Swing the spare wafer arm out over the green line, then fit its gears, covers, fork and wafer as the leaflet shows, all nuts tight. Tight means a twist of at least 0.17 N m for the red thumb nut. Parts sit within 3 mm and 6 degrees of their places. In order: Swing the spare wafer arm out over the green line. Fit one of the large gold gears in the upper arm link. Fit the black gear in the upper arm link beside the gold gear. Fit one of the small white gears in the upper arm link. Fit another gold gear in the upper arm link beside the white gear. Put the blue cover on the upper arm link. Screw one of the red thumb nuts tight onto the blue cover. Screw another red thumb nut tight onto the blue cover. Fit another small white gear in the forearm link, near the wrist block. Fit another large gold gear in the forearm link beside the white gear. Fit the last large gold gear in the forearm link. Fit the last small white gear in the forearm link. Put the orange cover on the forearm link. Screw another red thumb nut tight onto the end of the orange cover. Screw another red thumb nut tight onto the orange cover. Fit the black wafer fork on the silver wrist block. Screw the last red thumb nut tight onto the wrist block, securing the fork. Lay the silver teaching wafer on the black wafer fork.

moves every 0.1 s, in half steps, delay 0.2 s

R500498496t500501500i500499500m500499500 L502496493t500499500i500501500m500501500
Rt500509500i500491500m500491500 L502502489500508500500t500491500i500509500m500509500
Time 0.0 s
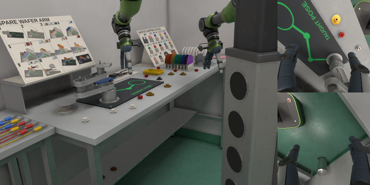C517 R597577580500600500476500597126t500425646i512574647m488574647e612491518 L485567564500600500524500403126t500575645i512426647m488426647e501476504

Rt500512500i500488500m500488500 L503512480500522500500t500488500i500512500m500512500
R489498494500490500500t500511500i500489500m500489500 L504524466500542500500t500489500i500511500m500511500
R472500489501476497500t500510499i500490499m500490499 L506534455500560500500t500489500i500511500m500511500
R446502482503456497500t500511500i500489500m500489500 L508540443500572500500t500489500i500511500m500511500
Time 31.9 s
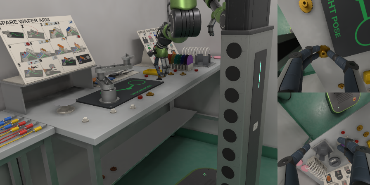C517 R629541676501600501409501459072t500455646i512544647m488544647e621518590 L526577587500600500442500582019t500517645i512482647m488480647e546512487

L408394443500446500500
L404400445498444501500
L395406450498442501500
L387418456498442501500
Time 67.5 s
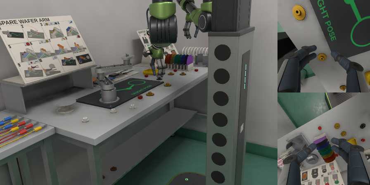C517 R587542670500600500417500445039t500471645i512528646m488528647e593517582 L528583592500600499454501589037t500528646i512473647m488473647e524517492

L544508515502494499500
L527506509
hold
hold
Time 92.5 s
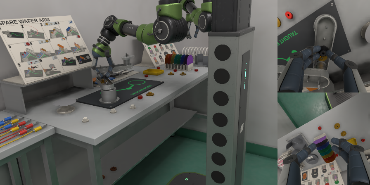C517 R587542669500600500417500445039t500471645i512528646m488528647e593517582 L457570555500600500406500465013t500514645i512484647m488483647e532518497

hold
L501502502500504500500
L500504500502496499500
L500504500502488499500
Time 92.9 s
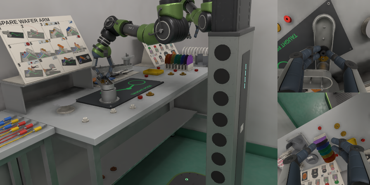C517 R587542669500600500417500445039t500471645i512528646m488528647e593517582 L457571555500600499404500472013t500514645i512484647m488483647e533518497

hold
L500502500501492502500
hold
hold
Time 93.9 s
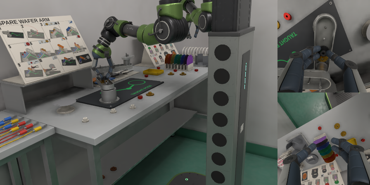C517 R587542669500600500417500445039t500471645i512528646m488528647e593517582 L457572555500600500406500466013t500514645i512484647m488483647e532518497

hold
hold
hold
hold
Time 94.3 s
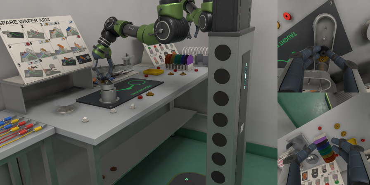C517 R587542669500600500417500445039t500471645i512528646m488528647e593517582 L457572555500600500406500466013t500514645i512484647m488483647e532518497

hold
L500498500
L500494500
L500490500
L500488500
hold
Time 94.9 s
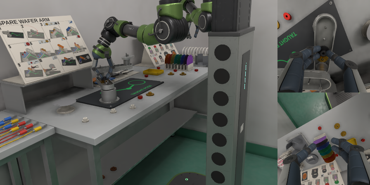C517 R587542669500600500417500445039t500471645i512528646m488528647e593517582 L457572555500600500406500466013t500514645i512484647m488483647e532518497

hold
hold
hold
hold
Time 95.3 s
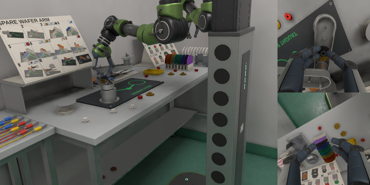C517 R587542669500600500417500445039t500471645i512528646m488528647e593517582 L457570555500600500406500466013t500514645i512484647m488483647e532518497

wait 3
L500500500500498500500
L500504500499496498500
L500508500499492498500
L500512500500484500500
L502514499500480500500
L502514499500478500500
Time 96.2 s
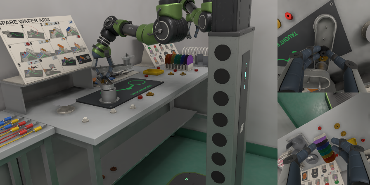C517 R587542669500600500417500445039t500471645i512528646m488528647e593517582 L457571555500600500407500463013t500514645i512484647m488483647e532518498

L500500500500500500500
hold
hold
hold
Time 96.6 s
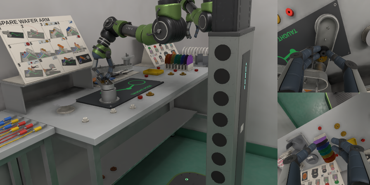C517 R587542669500600500417500445039t500471645i512528646m488528647e593517582 L457572555500600500409500459013t500514645i512484647m488483647e531518498

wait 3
L500502500
L500506500
L500512500
L500516500
L500500500
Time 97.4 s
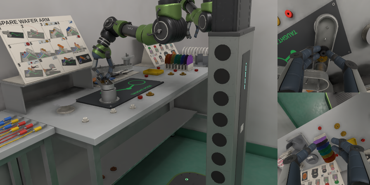C517 R587542669500600500417500445039t500471645i512528646m488528647e593517582 L457572555500600499408500460013t500514645i512484647m488483647e531518498

hold
hold
hold
hold
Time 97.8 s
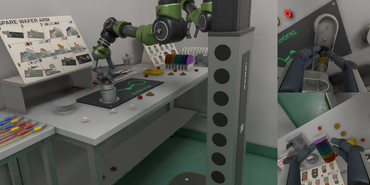C517 R586542669500600500417500445039t500471645i512528646m488528647e593517582 L457572555501600499408500460013t500514645i512484647m488483647e531518498

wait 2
L502498499
L502500499503500501500
L503502501503494501500
L501504502503490501500
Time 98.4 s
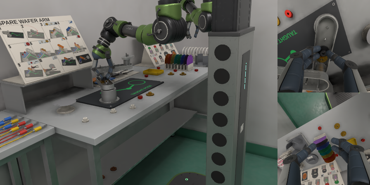C517 R587542669500600500417500445039t500471645i512528646m488528647e593517582 L457572555500600499408500460013t500514645i512484647m488483647e531518498

L501504502500488500500
L498502501
L497502499500498500500
L499500498500506500500
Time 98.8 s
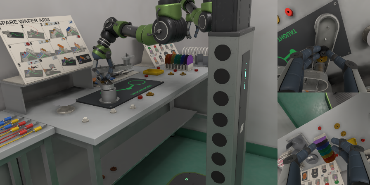C517 R587542669500600500417500445039t500471645i512528646m488528647e593517582 L457573555500600500410500456013t500514645i512484647m488483647e531518499

L499500498501512502500
L501500497501516502500
L501500497501518502500
L504500499500516500500
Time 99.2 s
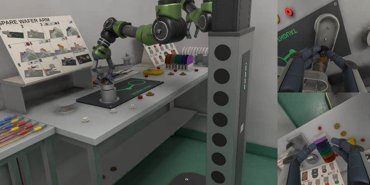C517 R587542669500600500417500445039t500471645i512528646m488528647e593517582 L457573555500600500409500459013t500514645i512484647m488483647e532518498

hold
L503502501500502500500
L500502500500494500500
L500502500502488499500
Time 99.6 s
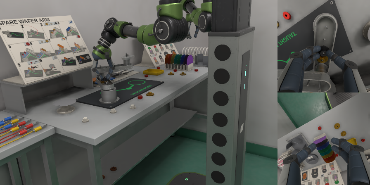C517 R587542669500600500417500445039t500471645i512528646m488528647e593517582 L457573555500600500406500466013t500514645i512484647m488483647e532518497

hold
L500500500500492500500
hold
hold
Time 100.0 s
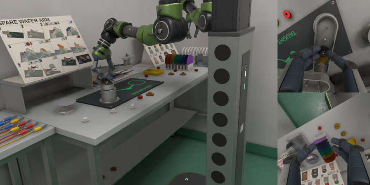C517 R587542669500600500417500445039t500471645i512528646m488528647e593517582 L457573555500600500408500461013t500514645i512484647m488483647e532518498

hold
hold
L502504499
L502508499
L502512499
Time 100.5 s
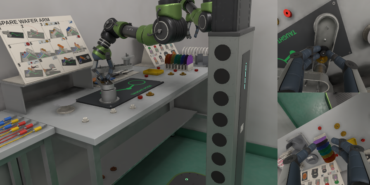C517 R587542669500600500417500445039t500471645i512528646m488528647e593517582 L457573555500600500408500460013t500514645i512484647m488483647e532518498

L500512500
L500512500
L500510500
L502508499
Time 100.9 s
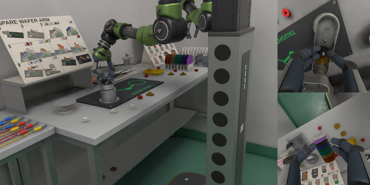C517 R587542669500600500417500445039t500471645i512528646m488528647e593517582 L457575555500600500408500460013t500514645i512484647m488483647e532518498

hold
hold
L500500500
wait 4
Lt500491496i500508496m500509496
Lt500499499i500502498m500503498
Lt500505500i500497499m500498499
Lt500507501i500496500m500497500
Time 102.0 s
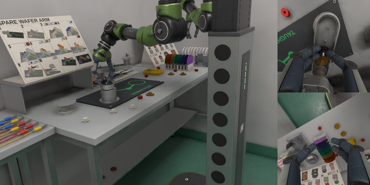C517 R587542669500600500417500445039t500471645i512528646m488528647e593517582 L457576555500600500408500460014t500514645i512484647m488483647e532518498

Lt500507501m500496500
L501498497t500507501i500496501m500497500
L501484497t500508501i500495501
L500466496t500508502
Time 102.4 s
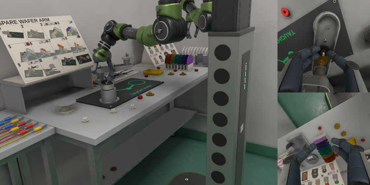C517 R587542669500600500417500445039t500471645i512528646m488528647e593517582 L457576555500600500408500460017t500517644i512483646m488482646e531518498

L494448479500496500500
L486438458500488500500t500501501i500500501m500500501
L479448422500478500500t500497500i500501500
L471466389500468500500i500502500m500501500
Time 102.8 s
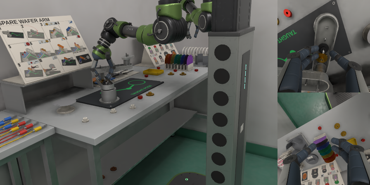C517 R587542669500600500417500445039t500471645i512528646m488528647e593517582 L457570553500600500409500459028t500525646i512478647m488480646e532518498

L468494365500460500500
L467518352500456500500
L471538351500454500500
L474552349498454501500
